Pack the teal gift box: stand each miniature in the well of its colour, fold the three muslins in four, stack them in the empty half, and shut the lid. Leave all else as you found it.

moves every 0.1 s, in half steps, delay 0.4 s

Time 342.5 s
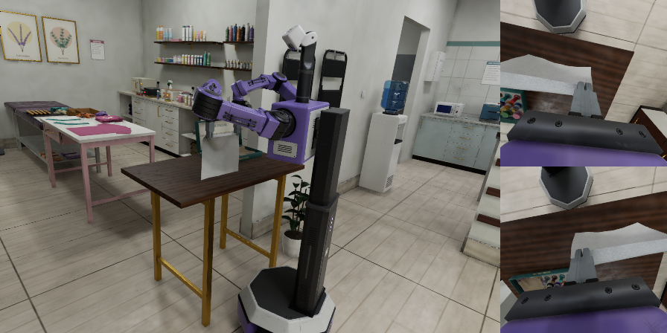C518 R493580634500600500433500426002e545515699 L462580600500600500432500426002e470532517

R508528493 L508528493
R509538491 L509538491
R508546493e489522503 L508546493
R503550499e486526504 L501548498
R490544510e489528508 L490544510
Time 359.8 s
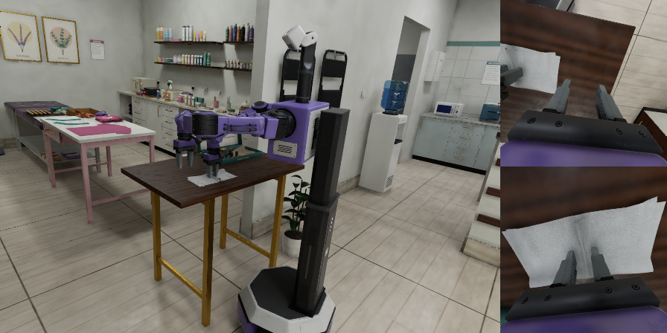C518 R464642632500600500431500428041e523556683 L435616590500600500431500428049e469549514

R500506500
R500508500
R500510500
R500510500
hold
R502506501500500500493
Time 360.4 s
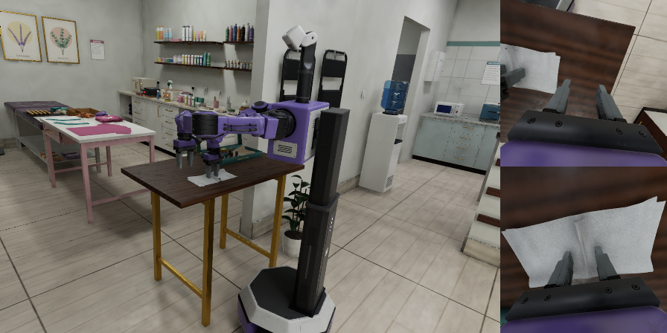C518 R464642632500600500431500428042e523556683 L435616590500600500431500428049e469549514

hold
hold
hold
R500506500500500500494
hold
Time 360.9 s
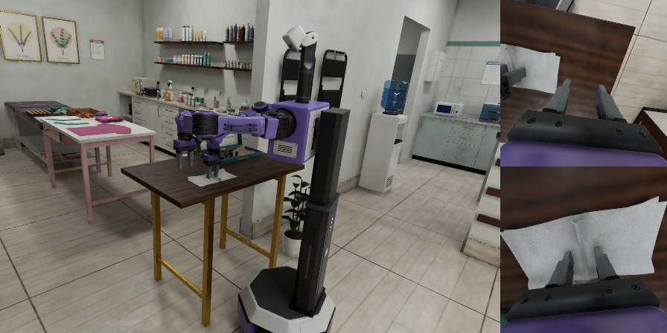C518 R464643632500600500431500428035e523556683 L435616590500600500431500428049e469549514

R500506500500500500494
hold
R500506500500500500493
hold
R500506500500500500495
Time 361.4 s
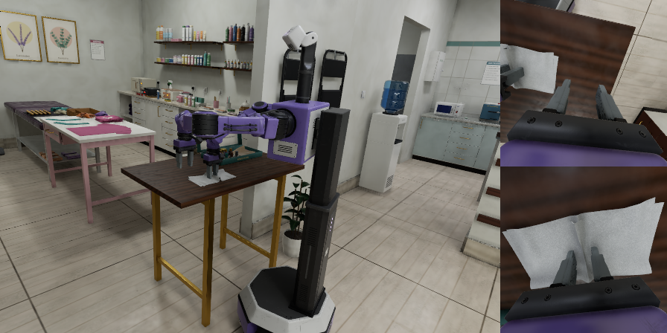C518 R464643632500600500431500428030e523556683 L435616590500600500431500428049e469549514

hold
R502506501500500500493
R502506501500500500493
hold
R500506500501500498495
